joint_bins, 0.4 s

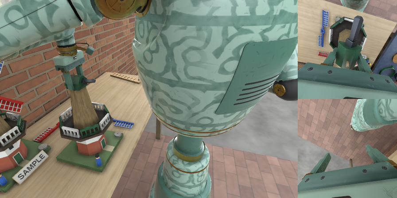R joints -37 -1 18 133 150 120 126, 134 -320 959, -1 0 -100, 0 100 0, 110. L joints 28 68 -40 123 105 -112 127, 332 337 1108, 0 -1 -100, -72 69 0, 57. Torso joints 547. Base. Camera -354 362 1402, 76 -40 -51, -46 -89 -1

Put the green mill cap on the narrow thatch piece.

128 128 128 128 128 128 128 255 128 128 128 129 127 128 128 177 128 128 128 128
